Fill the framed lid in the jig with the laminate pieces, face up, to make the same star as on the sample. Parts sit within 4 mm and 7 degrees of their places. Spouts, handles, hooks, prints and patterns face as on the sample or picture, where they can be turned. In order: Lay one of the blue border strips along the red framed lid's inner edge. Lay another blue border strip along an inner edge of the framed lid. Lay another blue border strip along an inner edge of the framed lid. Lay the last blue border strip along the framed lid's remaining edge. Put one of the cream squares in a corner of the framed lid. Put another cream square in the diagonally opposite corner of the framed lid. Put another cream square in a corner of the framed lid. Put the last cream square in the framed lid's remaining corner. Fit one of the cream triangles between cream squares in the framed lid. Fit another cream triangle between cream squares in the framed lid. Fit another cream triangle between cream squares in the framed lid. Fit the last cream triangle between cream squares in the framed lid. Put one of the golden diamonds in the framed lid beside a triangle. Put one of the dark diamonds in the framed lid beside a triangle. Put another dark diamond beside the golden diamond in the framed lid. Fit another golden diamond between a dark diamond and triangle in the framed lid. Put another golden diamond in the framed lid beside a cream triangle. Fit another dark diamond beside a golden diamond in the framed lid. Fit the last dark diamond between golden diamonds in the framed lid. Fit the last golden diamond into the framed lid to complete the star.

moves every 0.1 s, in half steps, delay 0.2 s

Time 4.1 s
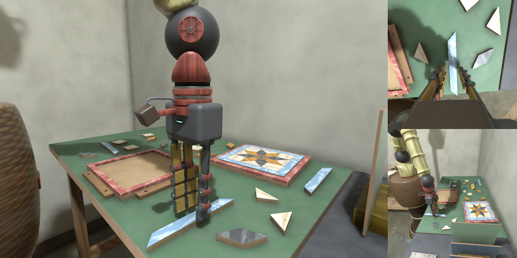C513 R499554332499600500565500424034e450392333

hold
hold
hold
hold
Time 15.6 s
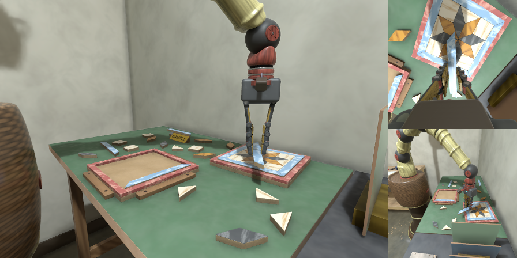C513 R540543384501600500598499482021e463408361

R382496537499450502500
R382498537499450502500
R382500537499450502500
R383506535499450502500
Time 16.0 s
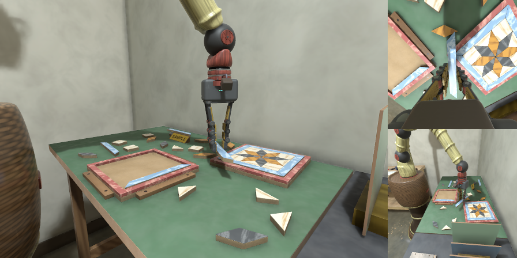C513 R514543392501600499598499520021e450396365

R385512534499450502500
R397518530501456502500
R414520527501464502500
R441518517502474501500
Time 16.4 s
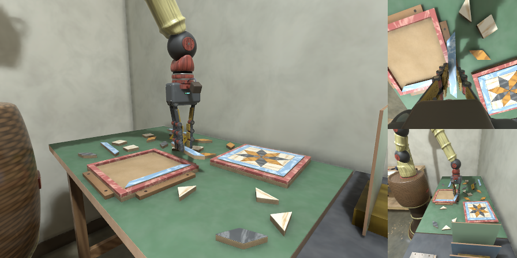C513 R490546400501600499584500554021e439390371

R464512509500484500500
R482504504
R496498501502498501500
hold
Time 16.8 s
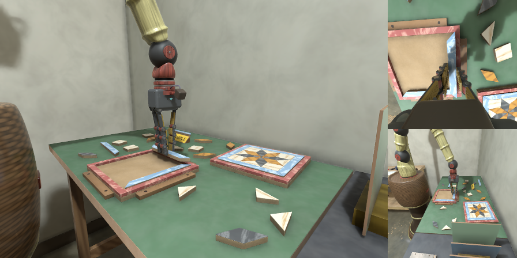C513 R478549404501600499573500568021e434389375

hold
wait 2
R501498496
hold
R501498496
